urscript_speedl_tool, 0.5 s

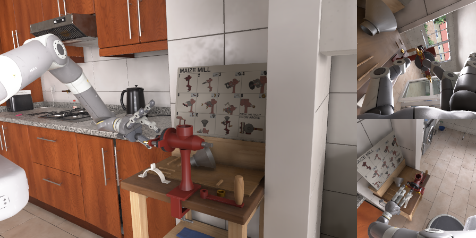R -93 226 934, 83 12 -54, -12 -91 -39, 30, tips 0 -28 176, 30 124 158, 0 26 178, -30 125 157. Base. Camera 389, -1 18 98, 100 4 0

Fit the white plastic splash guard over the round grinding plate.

speedl(in_tool([-0.022, -0.014, -0.008, 0.38, -0.09, -0.59]), a=5)
rq_move(204)
set_thumb([0.000, 0.000, 0.000])
set_index([0.000, 0.000, 0.000])
set_middle([0.000, 0.000, 0.000])
set_ring([0.000, 0.000, 0.000])
set_base([0.000, 0.000, 0.000])
